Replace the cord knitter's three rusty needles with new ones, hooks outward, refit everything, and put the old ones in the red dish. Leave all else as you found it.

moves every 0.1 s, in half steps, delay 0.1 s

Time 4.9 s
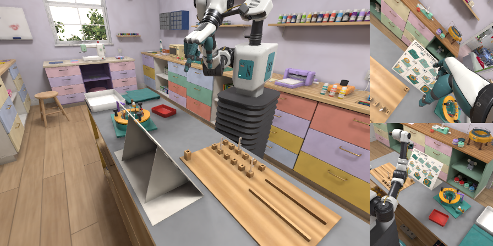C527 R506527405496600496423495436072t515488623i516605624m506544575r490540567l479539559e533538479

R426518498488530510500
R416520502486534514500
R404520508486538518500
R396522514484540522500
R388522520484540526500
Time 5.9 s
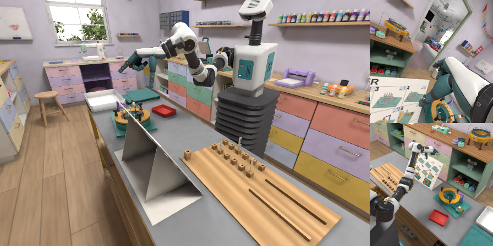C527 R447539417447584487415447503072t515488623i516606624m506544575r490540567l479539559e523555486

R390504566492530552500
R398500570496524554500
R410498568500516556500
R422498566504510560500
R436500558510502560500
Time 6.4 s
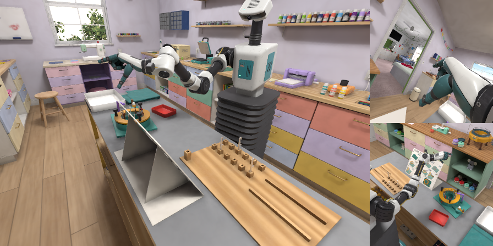C527 R417538437410543499457411517072t515488623i516606624m506544575r490540567l479539559e517568494

R448502548518496556500
R460510536524488552500
R470520524532480546500
R476516506540476536500
R482504488546476526500
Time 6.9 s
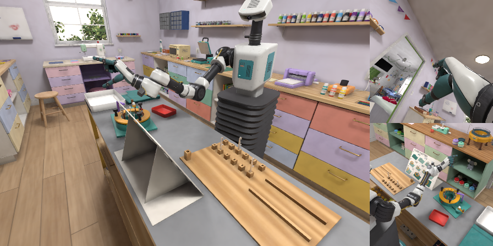C527 R406540442401506490495401486072t515488623i516606624m506544575r490540567l479539559e513580506

R486500480550476522500
R490508480552476520500
R492516484552476518500
R494524488554476516500
R498532494554476516500
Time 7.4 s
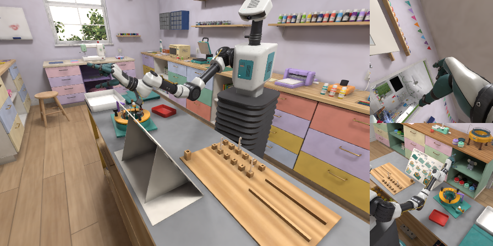C527 R403544437404500472516417447072t515488623i516606624m506544575r490540567l479539559e506581515

R496534500550476510500
R488532506542472496500
R480530512536472482500
R472534522532476472500
R470538536530482462500
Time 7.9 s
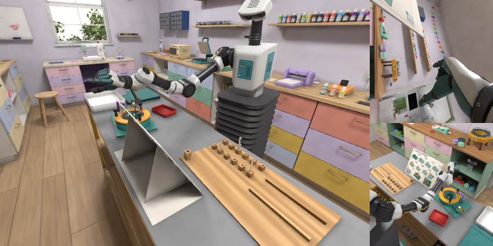C527 R397557439416524452526441424072t515488623i516606624m506544575r490540567l479539559e498576522

R470540550530488456500
R474540560530494452500
R476538570528500452500
R482536578526506450500
R486534584524512448500
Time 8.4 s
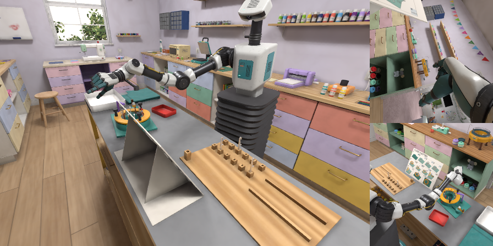C527 R391569455435565460507453412072t515488623i516606624m506544575r490540567l479539559e491565526

R490528586522516448500
R494524588520520450500
R498518586518522454500
R504516584516524458500
R508510578514522460500
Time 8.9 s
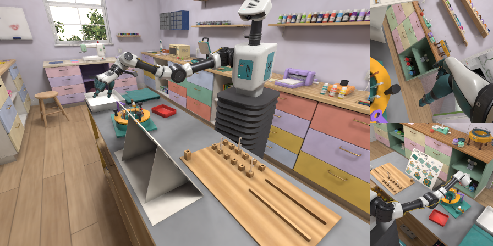C527 R390578481468593485470475408072t515488623i516606624m506544575r490540567l479539559e486556531

R510508574512522464500
R512504564512522468500
R514504558512520472500
R516498548510518476500
R516498542508516480500
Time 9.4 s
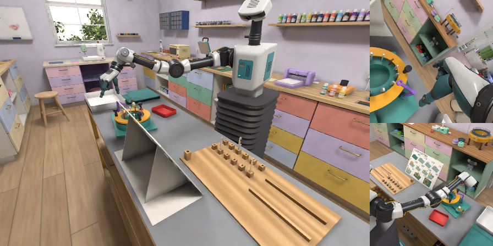C527 R393580497493600497449494414072t515488623i516606624m506544575r490540567l479539559e484550534

R512498534506512486500
R510496526504510490500
R510496516502506492500
hold
hold
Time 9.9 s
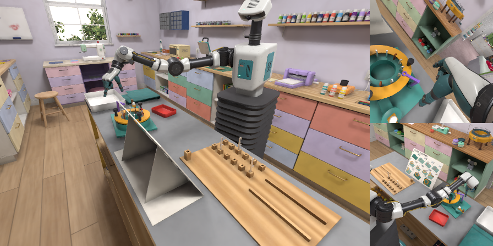C527 R394581502500600500444500417072t515488623i516606624m506544575r490540567l479539559e483548535

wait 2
R506498502
R508500502500500502500t500511503i500490503m500500498r500500498l500500499
R508502502t500504501i500496501m500500499r500500499l500500501
R508502500498500502500t500509501i500494501l500500501
R506500502t500503500m500500501l500500501
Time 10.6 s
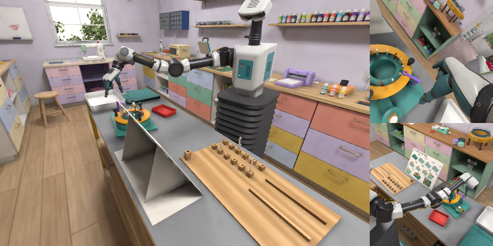C527 R395581502499600500444499417062t515494625i516598626m506544574r490540566l479539559e483551536

R506502502t500509500i500494499
R506500502498500502500t500510502i500494501m500500499r500500499l500500499
R506500500t501525501i501479501m500500497r500500497l501500497
R506502502498500502500t500500499i500499498m500499500r500500501l501500500
R506500502t499500498i499501498m500500501
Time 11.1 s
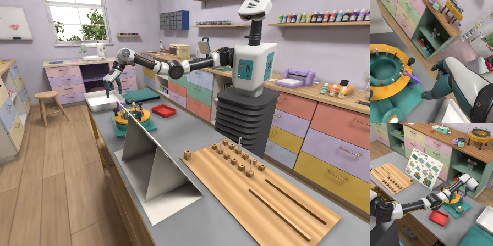C527 R395583502498600498444497417032t516514626i516580628m506544572r490540564l479539558e483554538

R506500502t499497498i499505497m500500502r500500502
R506500500498500502500t500504500i500497500
R506502500t502524497i502476497m500500498r500500497l500500498
R506502502498500502500t500508500i500491500m501500500r501500500l500501500
Rt500508499i500493499r500500499
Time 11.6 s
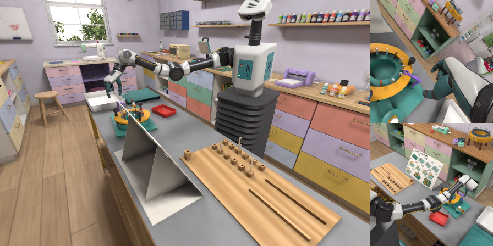C527 R395584502497600497444496417022t516521624i516573625m506544573r490540565l479539559e484557540

R506500500498500500500t501518496i501484496m500500498r500501498l500501498
R506500500498500502500t499501500i499497500m499500501r499500501l500499500
R506502502498500502500t499500501i499499501l500499501
R506502502t499497501i499502501m500500502r500500502
Rt501515496i502485496m500500498r500500498l500501499
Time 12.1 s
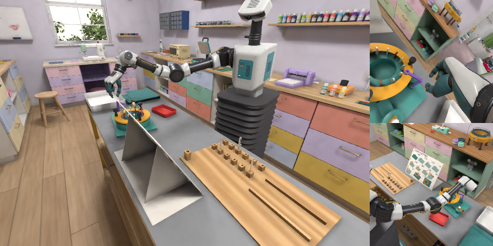C527 R395586502496600495444494417014t515527624i515567625m506544574r490540566l479539559e484560541

R504498500t501506499i501494499m500500499r501500500l501500500
Rt502517495i502485495m500500498r500500498l501500498
Rt499491503i498509503m500500502r500500501l500500501
hold
Rt499487503l500500501
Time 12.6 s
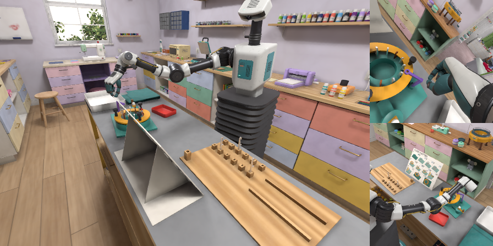C527 R395586502496600495444494417000t516536622i516558623m506543573r490540565l479539559e484560541

Rr500500501
hold
hold
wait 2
R506494502
R508492502
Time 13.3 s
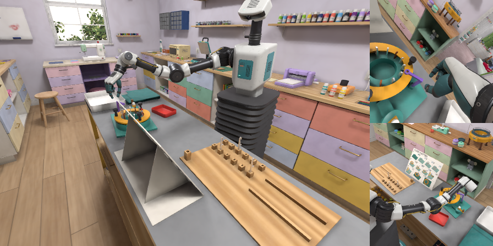C527 R395586502496600495444494417012t515527624i515565625m506544575r490540566l479539559e484560541

R508492502
hold
R506496500
hold
R506498500
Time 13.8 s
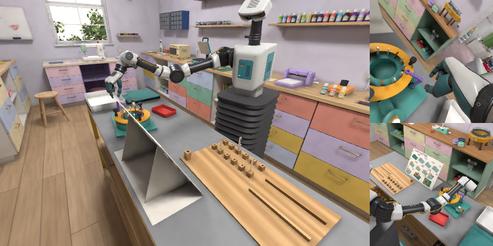C527 R396585502496600495444494417012t515527624i515565625m506544575r490540566l479539559e484561542

R512510492498502500500
R518526486
R516534486
R510530494
R506518498
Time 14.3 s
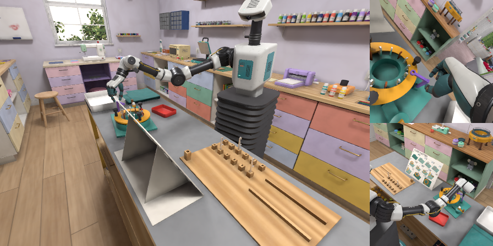C527 R398592500496600494443493418012t515527624i515565625m506544575r490540566l479539559e486567543

hold
hold
Rt500504500i501495500
Rt500505500
Ri501495500
Rt500504500i500495500
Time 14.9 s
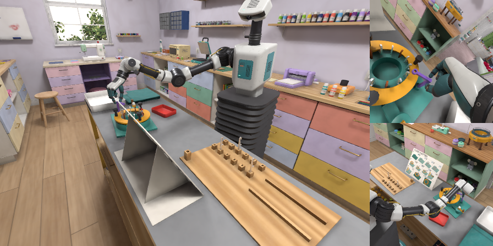C527 R398593500496600494443493418007t515531624i516561625m506544575r490540566l479539559e487567543

Rt500503500i500495500
Rt500503500i500495500
Rt500504500i501495500
Rt500501500i500498500
Rt500505499i501494498m500500498r500500499l500500499
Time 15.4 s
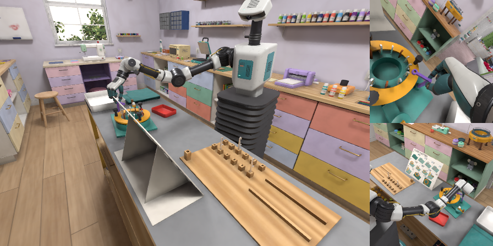C527 R398593499496600494443493418001t515534625i516556626m506544575r490540566l479539559e486567543

Rt500508497i501491496m500500497r500500497l501500497
Rm500500497
Rt501510497i502491497m500500497r500500497
Rm500500497r500500497l501500497
Rm500500497
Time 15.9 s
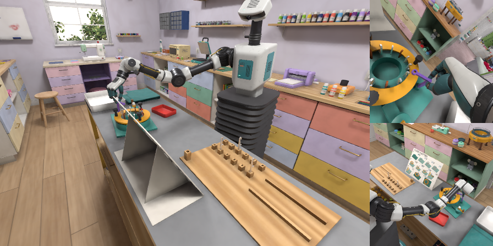C527 R398593500496600494443493418000t515535624i517555626m506544570r490540562l479539555e487567543

Rm500500497r500500497
R504494500i501490497m500500497r500500497l500500498
R504480500
R506460500m500500497r500501498l500501498
R504438502500500502500
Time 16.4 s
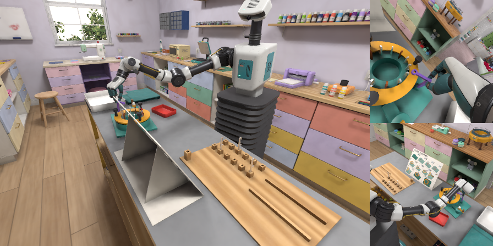C527 R398590499496600494443493418000t515535624i516555626m506544566r491540558l479539553e486566543

R504426502m500500497r499501498l500501499
R504412500
R506408500
R504416500m500501499r500502499l500501499
R504434500
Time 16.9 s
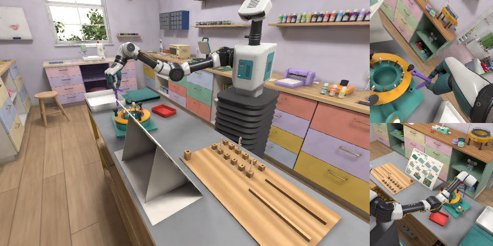C527 R398569500495600494443493418000t515535624i516555626m506544563r490541557l479541552e483555539

R504462500
hold
hold
hold
B499496506
B497488517
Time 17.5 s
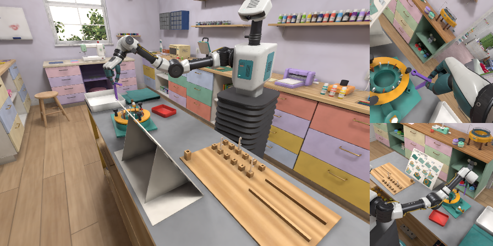C527 R398565499496600494444493418000t515535624i516555626m506545563r490542556l478541551e483551537

R504496502 B494479529
B492471540
B491464549
B491459555
B490456559
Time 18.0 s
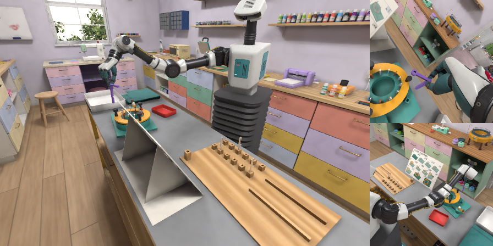C527 R396565485496600494455493411000t515535624i516555626m506545563r490542556l478541551e473551533

B490458558
B491459556
B491463551
B492470541
B495479530
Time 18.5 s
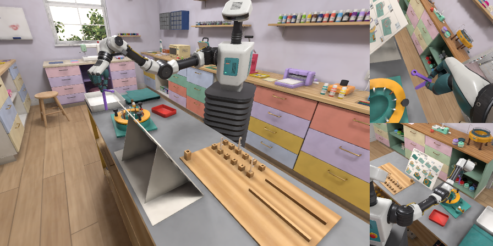C527 R397565461498600493474493404000t515535624i516555626m506545563r490542556l478541551e464552524

B497487518
R506496500
hold
hold
hold
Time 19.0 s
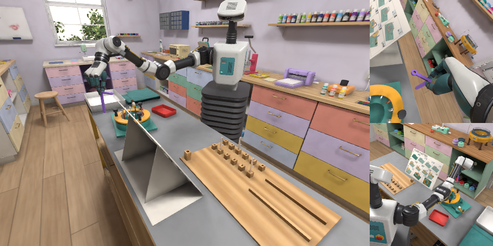C527 R398564456498600493479493403000t515535624i516555626m506545563r490542556l478541551e462552523

Rt502509498
hold
hold
hold
hold
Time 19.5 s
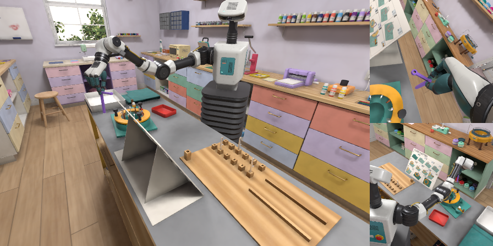C527 R398565456498600493478493403000t516535625i516555626m506545563r490542556l478541551e462551523

hold
R506472500
R514448498500498500500
R544438484500492500500
R574450468500486500500
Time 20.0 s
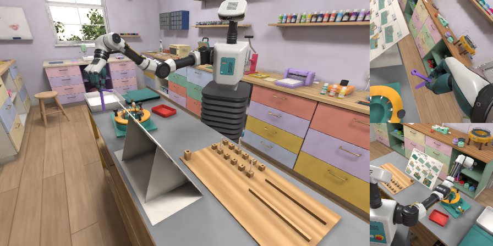C527 R399558455498600493480493402000t516535625i516555626m506545563r490542556l478541551e463547520

R600470452500482500500
R612486446500478500500
R618496444500476498500
R618496444500476498500
R618498444500476498500
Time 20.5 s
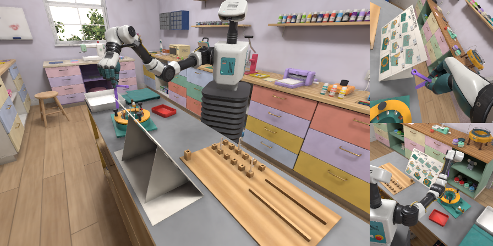C527 R427553441500600493498493400000t516535625i516555626m506545563r490542556l478541551e473554511

R618496446498476498500
R620496444498476498500
R618498444500478498500
R618496444500478498500
R616496444500476498500
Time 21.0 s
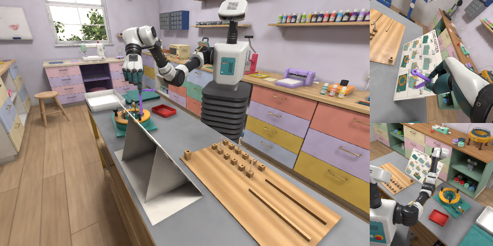C527 R458554426503600492519492402000t516535625i516555626m506545563r490542556l478541551e489557500

R616496444500476498500
R616496444500478498500
R618496444498478500500
R614498446498478500500
R596510454500480498500
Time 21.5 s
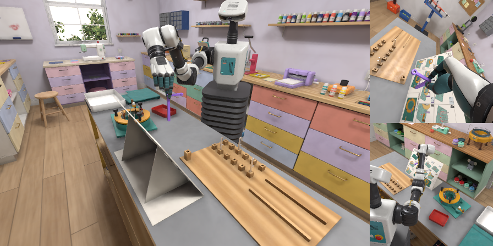C527 R488554410505600493539492408000t516535625i516555626m506545563r490542556l478541551e507551491

R574526466500486498500
R544542480498492500500
R522550492498496500500
R510556498
R506556500
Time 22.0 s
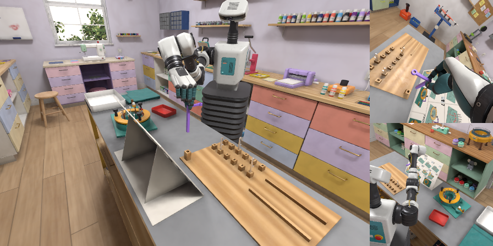C527 R502565403507600494548491413000t516535625i516555626m506545563r490542556l478541551e513555491

R504558502
R502554502
R502550502
R502540502
R502524502
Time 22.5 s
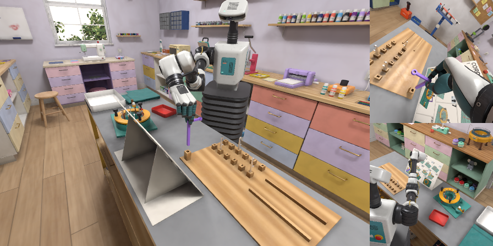C527 R502579403507600494548491413000t516535625i516555626m506545563r490542556l478541551e514564493

hold
hold
hold
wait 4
R504498504504496502500
R502500504506492502500
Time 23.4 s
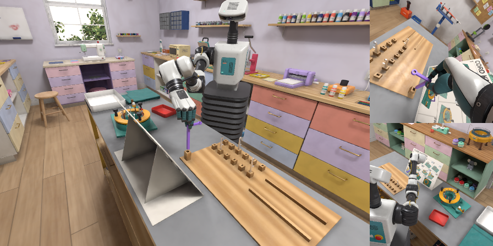C527 R502581403507600494548491413000t516535625i516555626m506545563r490542556l478541551e514564493

R502508504
R502516502
R504516502
R504510502
R502508502
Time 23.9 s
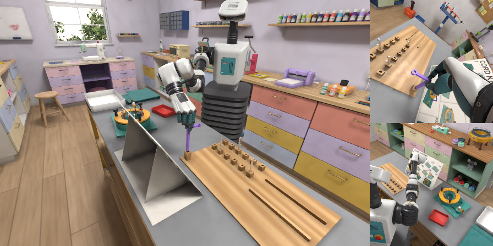C527 R502585404506600496551494414000t516535625i516555626m506545563r490542556l478541551e514564493

R502508502
R502504502
hold
hold
R504510502
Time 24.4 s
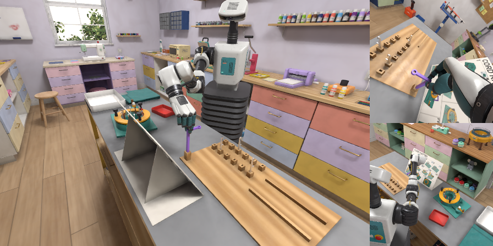C527 R502587404506600496551494414000t516535625i516555626m506545563r490542556l478541551e514565494

R504526502
R502534502
R502530502
R502524502
R502514500
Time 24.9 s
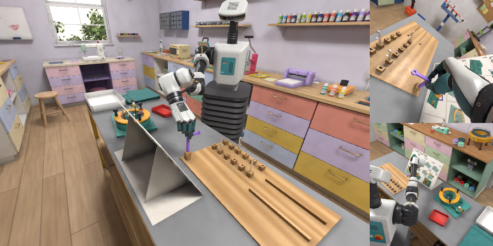C527 R502595404506600496551494414000t516535625i516555626m506545563r490542556l478541551e514569495

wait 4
R504498502
Rt501505499i501496499
Rt500501500i500499500
Rt500498500i500502500
Rt500495500i499504500
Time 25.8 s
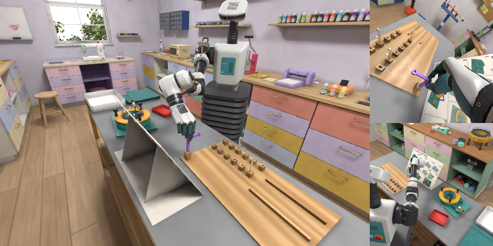C527 R502595404506600496551494414002t516534625i516556626m506545563r490542556l478541551e514569495

Rt500490500i499512499m500500502r500499502l500499501
R502498502m500497504r500497503l501497503
Rt499497499i499507499m500500505r500498506l500498505
Rm500498506r500499504
Rm500500507r500500503l500500502
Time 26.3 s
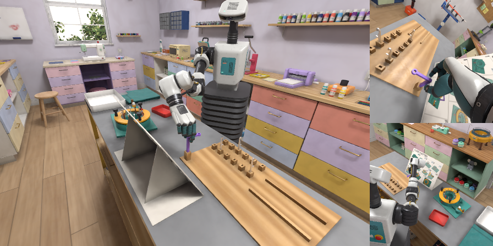C527 R502596404506600496551494414014t515526624i515567625m506543568r490540561l478539555e514569495

Rt500501500i500499500r500500502l500501503
Rm500501504r500500502
Rr500500502
Rr500500502l501500501
Rr500500502
R502492502
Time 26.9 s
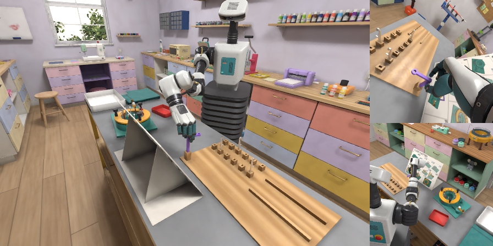C527 R502596404506600496551494414013t515527624i515567625m506543574r490540565l479540559e514569495

R502472502l500499501
R502448502
R496428508500504500500
R484420518500508500500
R454438538502520502500
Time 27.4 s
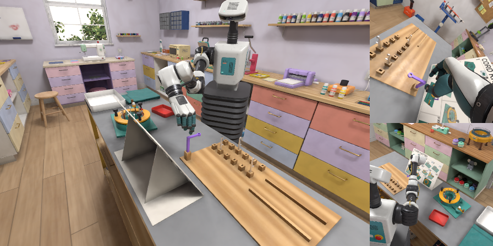C527 R500583405506600496549494413013t515527624i515567625m506543574r490540566l478539560e513565494

R426460558502534502500t500499500i500501500
R410484572502540500500
R404494576502542502500t500498500i500501500
R402498576502544502500t500499500
R402498576502544502500t500499500i500501500
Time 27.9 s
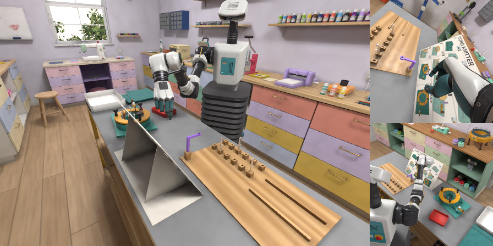C527 R476578423503600495515495401015t515525624i515568625m506543574r490540566l478539560e503577503

R404498576502542500500t500499500
R402496578504544500500i500502500
R400496578504544502500t500499500
R402496576502544502500t500498500
R404498576502544502500
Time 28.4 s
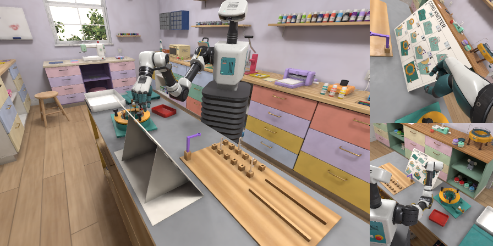C527 R449578443501600496475497403017t515524624i516570625m506543574r490540566l478539560e487584517

R402496576504544500500i499501500
R402496574504544500500
R402496576502542502500t500499500i499502500
R404496576502542502500i500501500
R404496576502544500500t500498500i500502500
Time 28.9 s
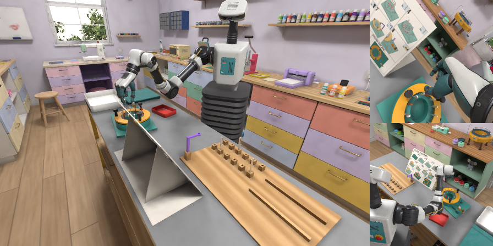C527 R422578464500600498439498421019t515523624i515571625m506543574r490540566l478539560e471583533

R406500572502544500500i500501500
R412506568502540500500
R432524554502530500500
R458540536502518502500
R482546516502510502500
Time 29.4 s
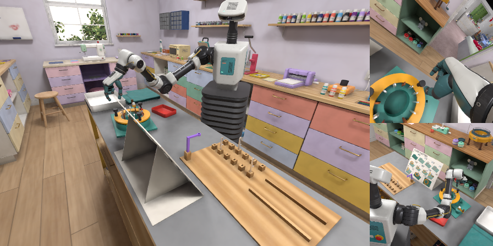C527 R401585480500600500417500444021t515521624i515572625m506543574r490540566l478539560e463580545

R496540506
R502522502
hold
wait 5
R502496500
hold
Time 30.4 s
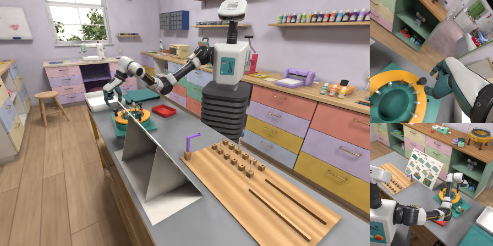C527 R401589480500600500417500445021t515521624i515572625m506543574r490540566l478539560e463582548

R502496500
hold
hold
R506512496
R510526492
R510532492
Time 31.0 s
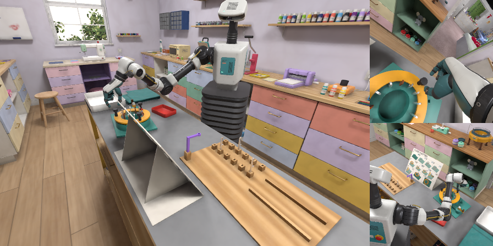C527 R401592479500600500417500445021t515521624i515572625m506543574r490540566l478539560e465584547

R506526498
R502514500
hold
hold
R504496502t500506500i500494500
Rt500502500i500498500
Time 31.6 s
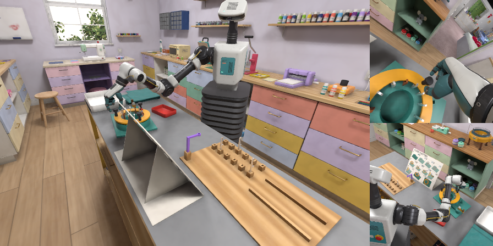C527 R401596478500600500417500445021t515521624i515572625m506543574r490540566l478539560e466586548

Rt501509498i501491498m500500498r500501499l501501499
Rt500504500i500495500m499500500r500500501l501500500
Ri500497500r500500501
Rt500500501m500500501
Rt501508498i501492497m500500498r500501498l500500498
